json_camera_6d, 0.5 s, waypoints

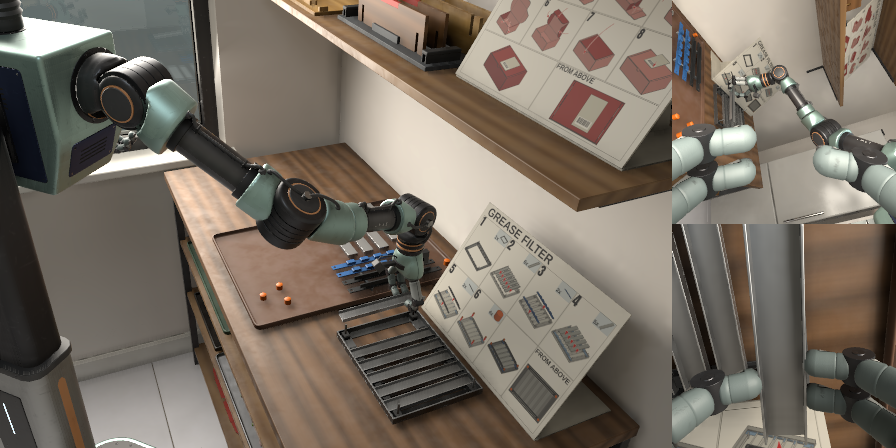R 154 174 1418, -2 83 56, -36 -53 77, 23, tips 0 -21 130, 12 19 130, -12 19 130. L -488 -217 1476, 94 21 -25, -8 -58 -81, 33, tips 0 26 129, 12 -24 130, -12 -25 131. Base. Camera 974, 2 -85 -53
{"right": {"position": [0.154, 0.174, 1.418], "rotation": [-0.934, 0.182, -0.308, -0.357, -0.532, 0.768], "gripper": 0.023, "thumb": [0.000, -0.021, 0.130], "index": [0.012, 0.019, 0.130], "middle": [-0.012, 0.019, 0.130]}, "left": {"position": [-0.488, -0.217, 1.476], "rotation": [0.318, -0.783, 0.535, -0.078, -0.584, -0.808], "gripper": 0.033, "thumb": [0.000, 0.026, 0.129], "index": [0.012, -0.024, 0.130], "middle": [-0.012, -0.025, 0.131]}, "base": [0.000, 0.000, 0.000]}

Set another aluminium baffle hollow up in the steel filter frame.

{"right": {"position": [0.162, 0.220, 1.436], "rotation": [-0.911, 0.235, -0.340, -0.413, -0.516, 0.750], "gripper": 0.008, "thumb": [0.000, -0.014, 0.127], "index": [0.012, 0.013, 0.128], "middle": [-0.012, 0.012, 0.128]}, "left": {"position": [-0.489, -0.215, 1.470], "rotation": [0.316, -0.785, 0.533, -0.088, -0.584, -0.807], "gripper": 0.033, "thumb": [0.000, 0.026, 0.129], "index": [0.012, -0.024, 0.130], "middle": [-0.012, -0.025, 0.130]}, "base": [0.000, 0.000, 0.000]}
